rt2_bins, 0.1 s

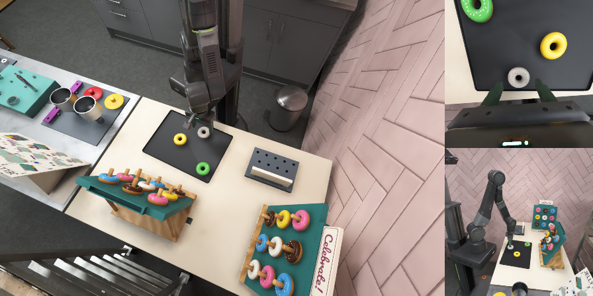R 278 191 66, 1 1 -100, 27 -96 0, 69. Base. Camera 597 552 888, -32 -26 -91, -60 80 -1

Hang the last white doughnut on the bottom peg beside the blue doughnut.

0 128 128 127 128 128 128 95 128 128 128
